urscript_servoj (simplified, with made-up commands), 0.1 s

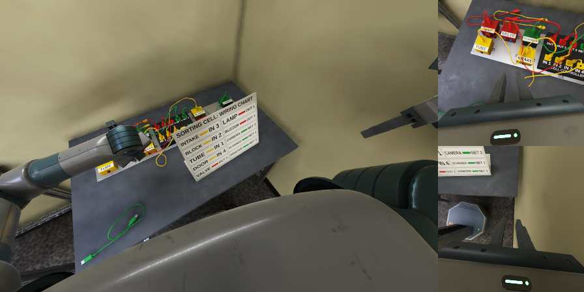R joints 106 127 -82 135 -83 97 4, 227 -583 1147, 25 2 -97, 8 -100 0, 28. L joints 57 39 -78 131 -140 113 116, 515 218 956, 38 27 -88, 58 -81 0, 28. Torso joints 815. Base. Head -19 58. Camera 117 -24 1525, 49 -17 -85, -33 -95 0
right: servoj([1.8524, 2.2102, -1.4343, 2.3517, -1.4540, 1.6936, 0.0671])
right: rq_move(200)
left: servoj([1.0025, 0.6767, -1.3608, 2.2908, -2.4479, 1.9729, 2.0287])
left: rq_move(200)
set_torso([0.815])
set_base([0.000, 0.000, 0.0000])
set_head([-0.3320, 1.0187])

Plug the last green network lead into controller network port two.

left: servoj([1.0232, 0.6892, -1.3529, 2.2694, -2.3156, 1.9895, 2.2171])
